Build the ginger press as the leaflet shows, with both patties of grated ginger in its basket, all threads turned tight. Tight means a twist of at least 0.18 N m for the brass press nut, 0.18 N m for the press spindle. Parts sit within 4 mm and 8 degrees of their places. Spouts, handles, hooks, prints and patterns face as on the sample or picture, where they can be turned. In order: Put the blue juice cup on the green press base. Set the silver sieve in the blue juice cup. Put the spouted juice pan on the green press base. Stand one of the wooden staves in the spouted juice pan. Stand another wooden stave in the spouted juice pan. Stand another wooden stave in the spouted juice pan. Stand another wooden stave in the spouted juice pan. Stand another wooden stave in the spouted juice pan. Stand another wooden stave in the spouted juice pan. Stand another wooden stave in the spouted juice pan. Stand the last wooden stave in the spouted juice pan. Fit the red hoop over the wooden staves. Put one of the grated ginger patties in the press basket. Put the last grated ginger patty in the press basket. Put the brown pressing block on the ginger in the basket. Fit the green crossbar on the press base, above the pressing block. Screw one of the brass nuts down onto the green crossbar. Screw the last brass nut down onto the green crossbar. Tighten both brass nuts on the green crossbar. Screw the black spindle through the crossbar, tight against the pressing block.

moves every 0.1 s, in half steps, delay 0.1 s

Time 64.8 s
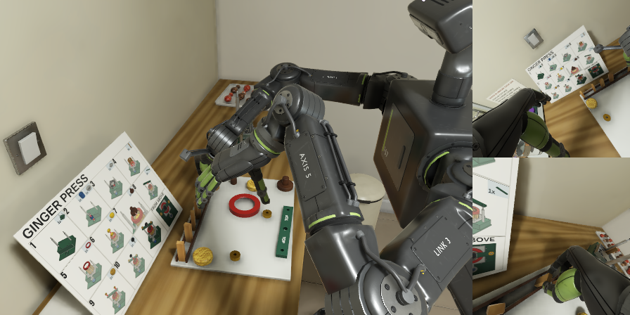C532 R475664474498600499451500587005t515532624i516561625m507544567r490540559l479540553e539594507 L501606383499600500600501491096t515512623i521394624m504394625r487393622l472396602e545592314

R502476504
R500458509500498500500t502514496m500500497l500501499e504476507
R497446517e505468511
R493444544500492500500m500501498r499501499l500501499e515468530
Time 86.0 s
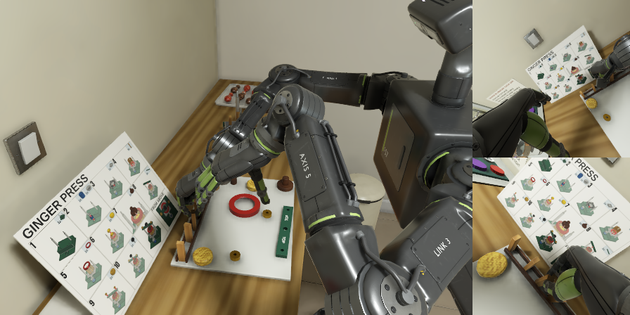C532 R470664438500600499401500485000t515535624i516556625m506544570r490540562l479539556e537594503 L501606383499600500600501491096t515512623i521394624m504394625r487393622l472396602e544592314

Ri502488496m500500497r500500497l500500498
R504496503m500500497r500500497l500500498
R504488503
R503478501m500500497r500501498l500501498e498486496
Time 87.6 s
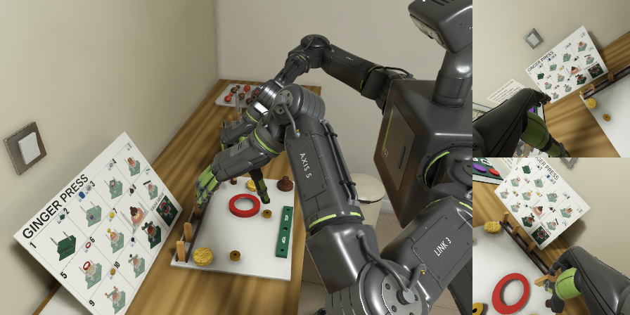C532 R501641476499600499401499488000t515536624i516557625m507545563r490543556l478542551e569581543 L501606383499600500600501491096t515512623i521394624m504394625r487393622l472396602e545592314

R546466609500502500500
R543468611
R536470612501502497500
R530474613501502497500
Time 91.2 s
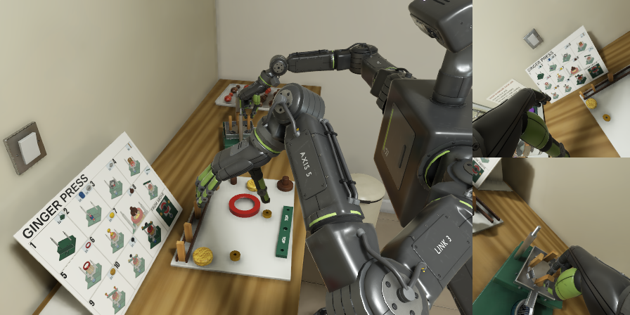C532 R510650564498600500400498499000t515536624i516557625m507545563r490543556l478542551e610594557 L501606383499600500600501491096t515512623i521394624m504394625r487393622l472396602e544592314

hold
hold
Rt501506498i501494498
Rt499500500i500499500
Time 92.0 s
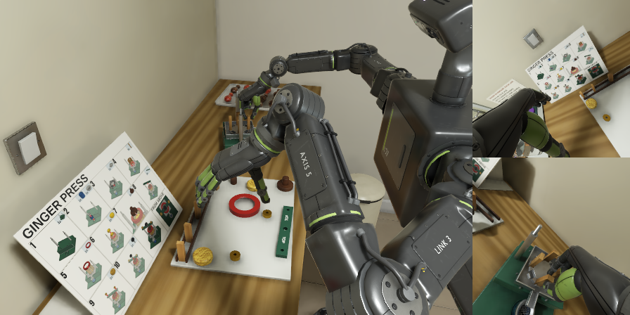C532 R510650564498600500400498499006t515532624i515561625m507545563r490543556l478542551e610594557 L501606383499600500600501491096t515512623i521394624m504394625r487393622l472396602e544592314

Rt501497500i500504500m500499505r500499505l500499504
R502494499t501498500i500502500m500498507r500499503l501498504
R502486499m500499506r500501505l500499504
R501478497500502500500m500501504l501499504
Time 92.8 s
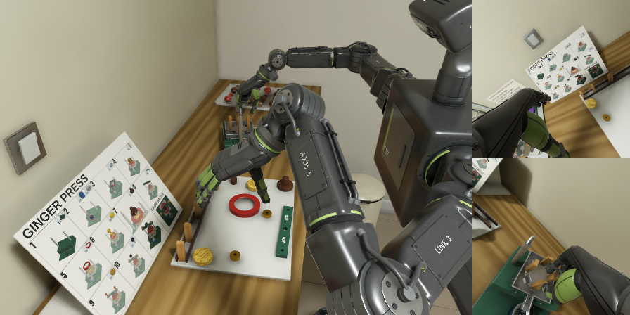C532 R507641562498600501400498500011t515528624i515565625m507544573r490541565l479539559e607592557 L502606383499600500600501491096t515512623i521394624m504394625r487393622l472396602e544592314

R427466445507512496500m499500501r500499501
R420476426509514495500
R430490410511516495500e410472476
R442500399512518494500e413468470
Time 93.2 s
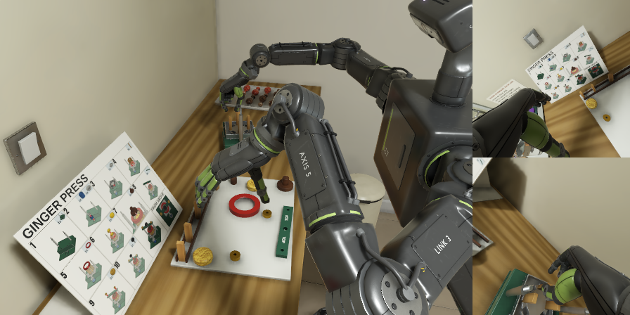C532 R490637547503600507401502511011t515528624i515565625m506544574r490540566l478539559e589587553 L501606383499600500600501492096t515512623i521394624m504394625r487393622l472396602e544592314

R456508392512520496500
R469518386512520496500
R483526387512522496500
R489530386512522496500
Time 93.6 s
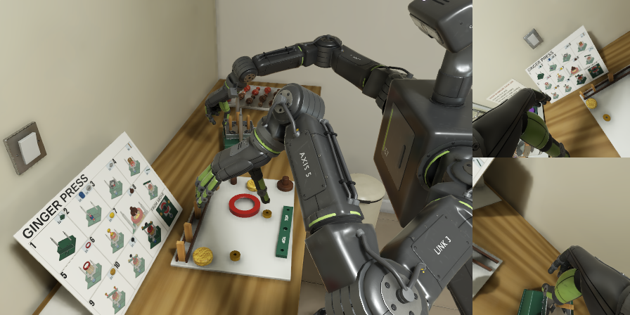C532 R483641523508599515403503526011t515528624i515565625m506544574r490540566l478539559e572583545 L501606383499600500600501491096t515512623i521394624m504394625r487393622l472396602e544592314

R495536388510522497500e418492441
R500538390511520499500
R504538397511520499500
R507538407511518499500
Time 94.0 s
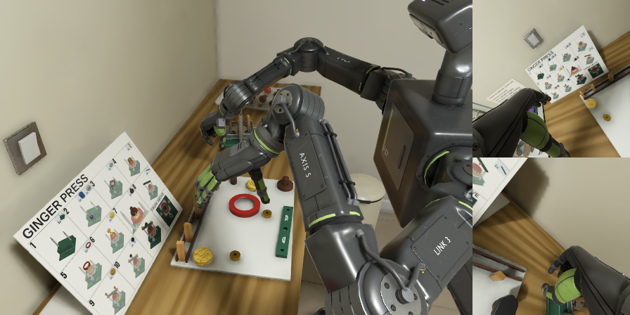C532 R483649500512597522409502541011t515528624i515565625m506544574r490540566l478539559e555583531 L501606383499600500600501491096t515512623i521394624m504394625r487393622l472396602e544592314

R504534424509516500500
R503528440504512500500e459510445
R502520461503508501500
R503510479503506501500
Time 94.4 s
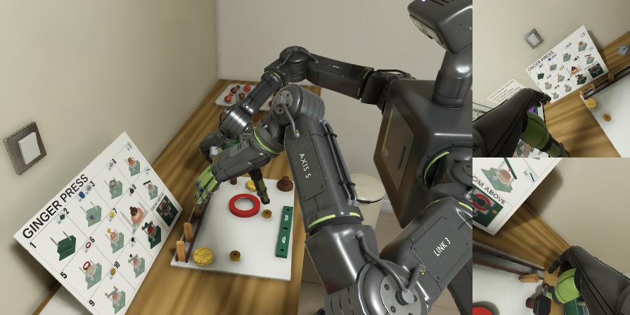C532 R483656486514596526413500549011t515528624i515565625m506544574r490540566l478539559e545586519 L501606383499600500600501491096t515512623i521394624m504394625r487393622l472396602e544592314

R503506492
hold
hold
hold
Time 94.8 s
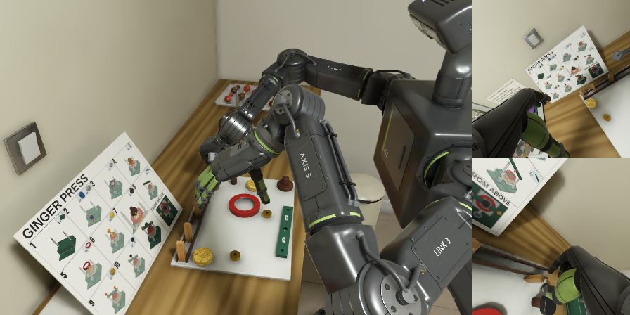C532 R483657485514596526414499551011t515528624i515565625m506544574r490540566l478539559e544587517 L501606383499600500600501491096t515512623i521394624m504394625r487393622l472396602e544592314

hold
hold
R503498505
hold
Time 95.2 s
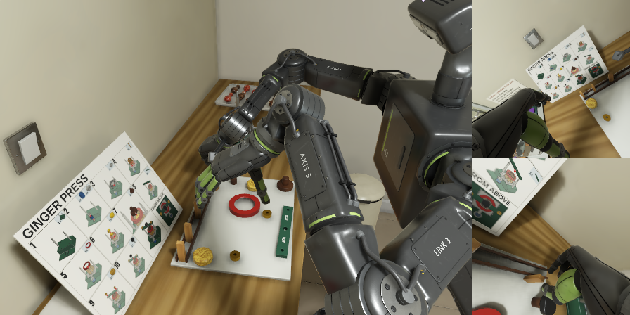C532 R483657485514596526414499551011t515528624i515565625m506544574r490540566l478539559e544587518 L501606383499600500600501491096t515512623i521394624m504394625r487393622l472396602e544592314

hold
hold
R502506499
R501514497500502500500
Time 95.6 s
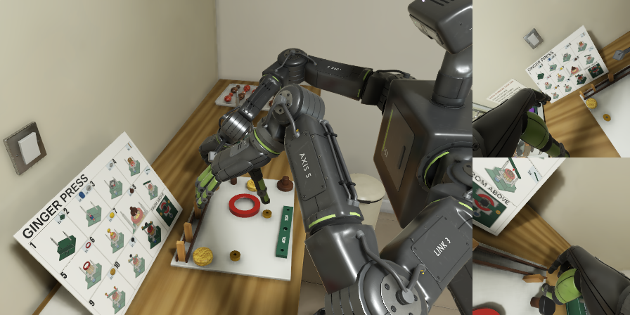C532 R483658485514596526414499551011t515528624i515565625m506544574r490540566l478539559e544587518 L501606383499600500600501491096t515512623i521394624m504394625r487393622l472396602e544592314

R501522497
R502526499500502500500t500503500i500497500
R503524501t500504499i500496499
R503516501t500503500i500497500
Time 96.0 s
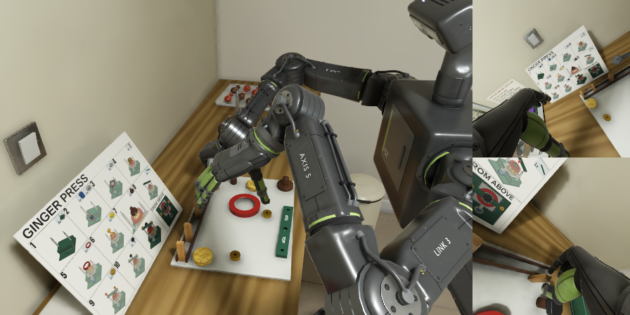C532 R483663485515595526414500552008t515530624i515563625m506544574r490540566l478539559e543591516 L501606383499600500600501491096t515512623i521394624m504394625r487393622l472396602e544592314

R503506501t500504499i500496499
Rt500500501i500500501
Rt500503499i500496499
Rt499502501i500497501
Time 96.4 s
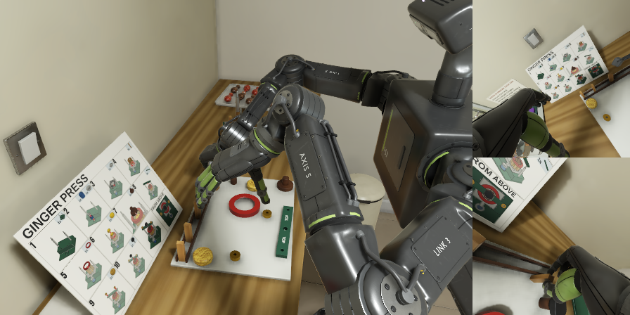C532 R483664485515595526414499552005t515532624i516561625m506544574r490540566l478539559e543591516 L501606383499600500600501491096t515512623i521394624m504394625r487393622l472396602e544592314

Rt500504500i501495500
hold
Rt500501500
Rt501506498i501493497m500500499r500500499l500500499
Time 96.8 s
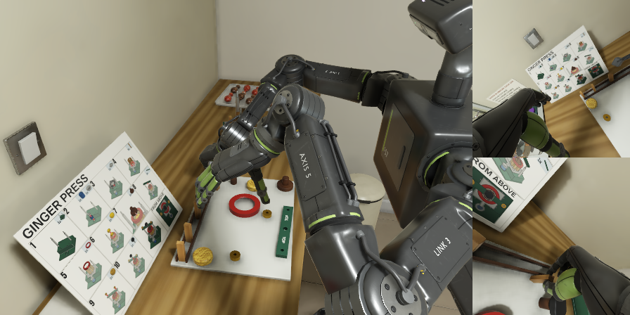C532 R483664485515595526414499552002t515534625i516558626m506544574r490540566l478539559e543591516 L501606383499600500600501491096t515512623i521394624m504394625r487393622l472396602e544592314

Rt501511496i501488495m501500497r500500497l501500497
Rt502514495i502486495
Rm500500497r500500497
Rm500500497r500500497l501501497
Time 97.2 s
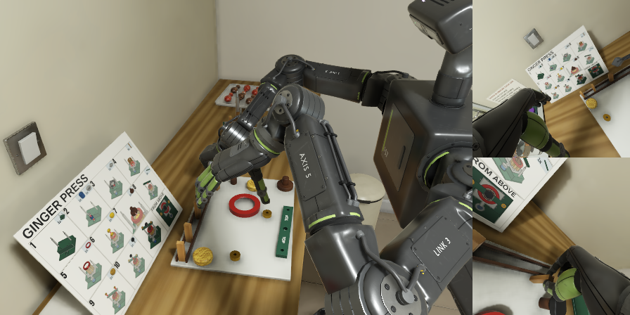C532 R483664485515595526414500552000t515535624i516557625m507544571r490540563l479539557e543591516 L501606383499600500600501491096t515512623i521394624m504394625r487393622l472396602e544592314

Rt501513496m500500497
Rm500500497r500500497
R500496500m500500497r500500497l500500498
R500488500
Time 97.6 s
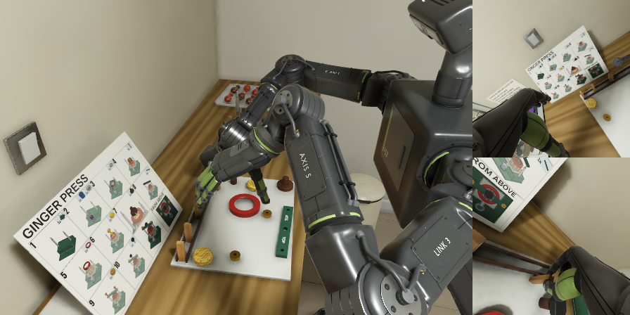C532 R483664485515595526414500552000t515536624i516557625m506544568r491540560l479540554e543591516 L501606383499600500600501491096t515512623i521394624m504394625r487393622l472396602e544592314

R503478501m500500497r500501497l500500498
R503466505
R500458513
R496456536500502500500t502513496m500501498r499501499l500501499e514474520
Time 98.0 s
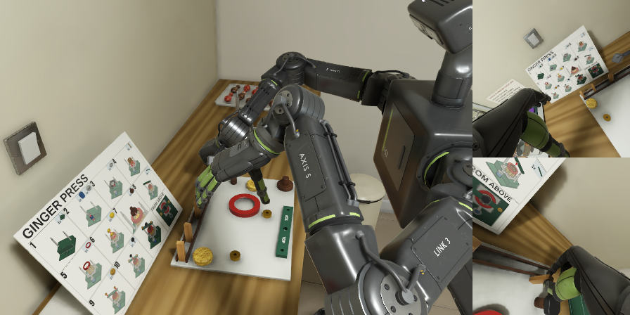C532 R483658486515595526414499552000t515536624i516557625m506544565r491541557l479540552e544588518 L501606383499600500600501491096t515512623i521394624m504394625r487393622l472396602e544592314

R492458560e522474529
R492456585499502498500
R493456602499502498500m500500499r500502499l500501499
R495454610500504500500
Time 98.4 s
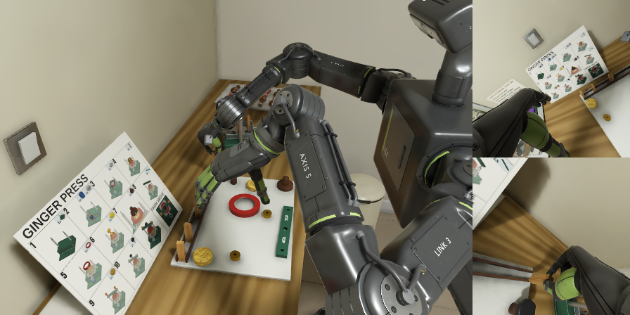C532 R481649503516595525415501553000t515536624i516557626m506545563r490542556l478541551e551583527 L501606383499600500600501491096t515512623i521394624m504394625r487393622l472396602e545592314

R496454612500504500500e541484542
R499458613500506500500e542488539
R502460614501506502500e538494535
R504464614501506502500e535492529
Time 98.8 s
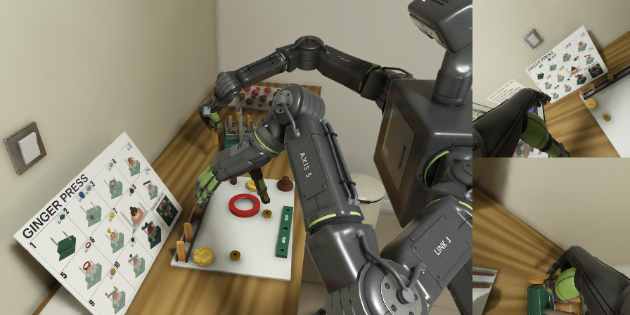C532 R480640528517595524418501557000t515536624i516557626m507545563r490543556l478542551e561581537 L501606383499600500600501491096t515512623i521394624m504394625r487393622l472396602e545591314

R508470617500508500500
R514478616500508500500
R520490615501508502500
R533512604503510501500
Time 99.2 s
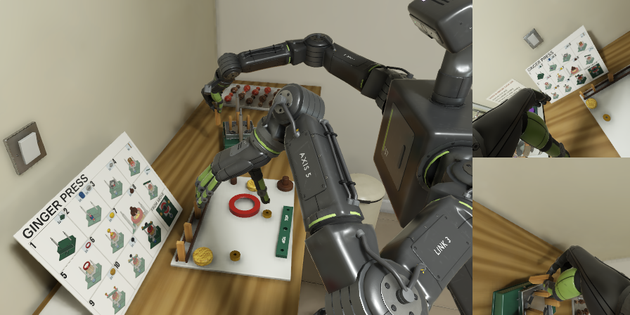C532 R482635554519596523421501561000t515536624i516557626m507545563r490543556l478542551e569582543 L501606383499600500600501491096t515512623i521394624m504394625r487393622l472396602e544592314

R540528587503508501500
R543536559501506502500e536512522
R544536534
R533526512
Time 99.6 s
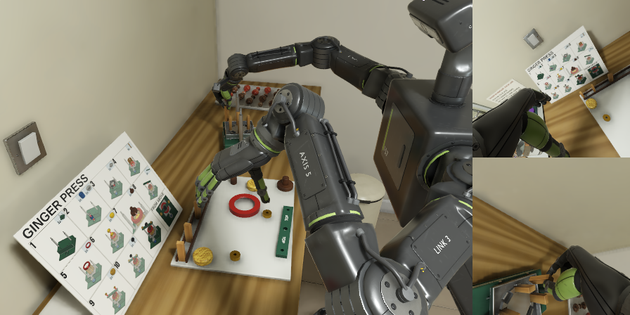C532 R491643569519596522424500565000t515536624i516557626m507545563r490543556l478542551e577585548 L501606383499600500600501491096t515512623i521394624m504394625r487393622l472396602e545591314

R523518502
R512506496
R504500498
hold
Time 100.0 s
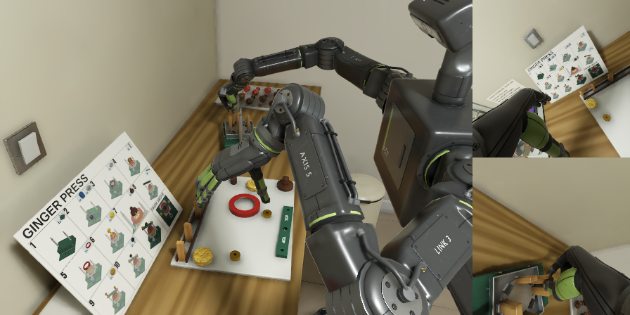C532 R493646569519596523424500565000t515536624i516557626m507545563r490543556l478542551e579586549 L501606383499600500600501491096t515512623i521394624m504394625r487393622l472396602e545591314

hold
hold
hold
R503494496
